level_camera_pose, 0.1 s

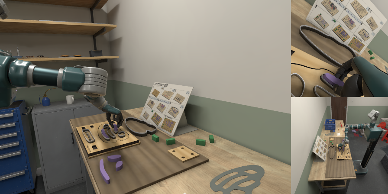R -193 349 982, 2 100 0, 95 -2 30, 13, tips 14 33 124, 23 60 125, 6 62 125, -10 43 56, -22 42 51. Base. Camera 416, -1 19 98, 100 5 0
R452587495502600500595498530013t500500500i500500500m500500500r500500500l500500500 B500500500

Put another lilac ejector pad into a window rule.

R452588495503600500595498530000t501515495i500493498m500493498
